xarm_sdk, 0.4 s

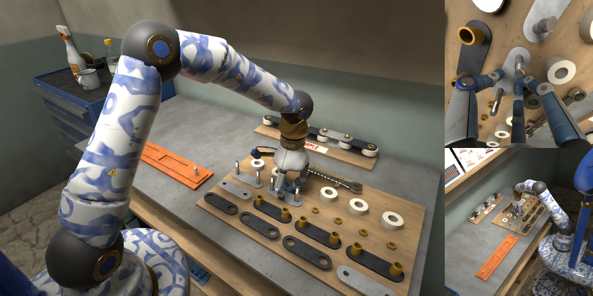R 523 -136 29, 0 -1 -100, 100 -1 0, 15, tips 0 -36 147, 5 2 147, -5 2 147. Base. Camera 29 -342 542, 61 54 -58, 63 -78 -7
arm.set_servo_cartesian([522.8, -135.9, 28.9, 179.8, 0.3, 89.6])
arm.set_gripper_position(90)
arm.move_thumb(0.0, -36.1, 146.7)
arm.move_index(5.0, 1.7, 147.3)
arm.move_middle(-5.0, 1.7, 147.3)
base.move(0.0, 0.0, 0.0)

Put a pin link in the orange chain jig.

arm.set_servo_cartesian([522.9, -135.9, 39.1, 179.6, 0.3, 89.6])
arm.set_gripper_position(199)
arm.move_thumb(0.0, -5.3, 133.8)
arm.move_index(-29.5, -17.3, 113.6)
arm.move_middle(29.5, -17.3, 113.6)
base.move(0.0, 0.1, 0.0)
